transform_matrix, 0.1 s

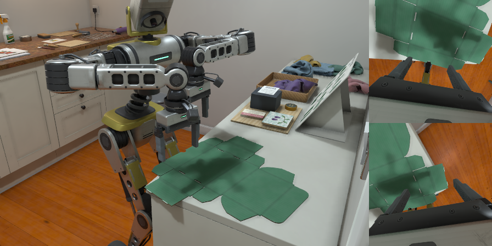R 456 -275 149, 5 -1 -100, -13 -99 0, 110. L 358 -81 148, 9 1 -100, 3 -100 0, 89. Base. Camera 976 -843 597, -60 68 -43, 75 66 1
right matrix: 0.990 -0.133 0.050 0.456 -0.132 -0.991 -0.006 -0.275 0.050 -0.001 -0.999 0.149; gripper: 0.110
left matrix: 0.996 0.026 0.087 0.358 0.026 -1.000 0.005 -0.081 0.087 -0.003 -0.996 0.148; gripper: 0.089
base: 0.000 0.000 0.000

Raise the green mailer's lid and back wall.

right matrix: 0.990 -0.132 0.050 0.456 -0.132 -0.991 -0.005 -0.275 0.050 -0.002 -0.999 0.149
left matrix: 0.991 0.030 0.131 0.389 0.030 -1.000 0.003 -0.107 0.131 0.001 -0.991 0.100; gripper: 0.085
